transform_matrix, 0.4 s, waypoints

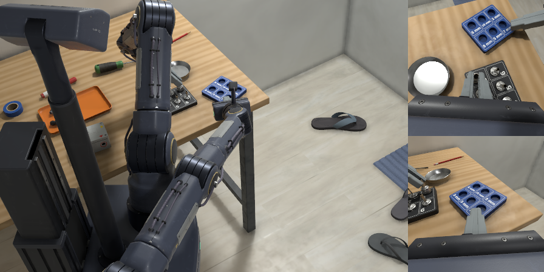R 229 597 27, -20 89 -41, 97 22 0, 0. L 66 667 52, 56 9 -83, 16 -99 0, 9. Camera 339 -768 1256, -10 70 -71, 99 6 -8
right matrix: -0.091 0.975 -0.203 0.229 0.403 0.222 0.888 0.597 0.911 -0.001 -0.413 0.027; gripper: 0.000
left matrix: 0.815 0.156 0.558 0.066 0.129 -0.988 0.088 0.667 0.565 0.000 -0.825 0.052; gripper: 0.009

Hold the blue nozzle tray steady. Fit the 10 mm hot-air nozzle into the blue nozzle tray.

right matrix: -0.091 0.975 -0.204 0.229 0.409 0.224 0.885 0.596 0.908 -0.003 -0.419 0.021
left matrix: 0.814 0.160 0.558 0.123 0.132 -0.987 0.090 0.674 0.565 0.000 -0.825 0.077; gripper: 0.000
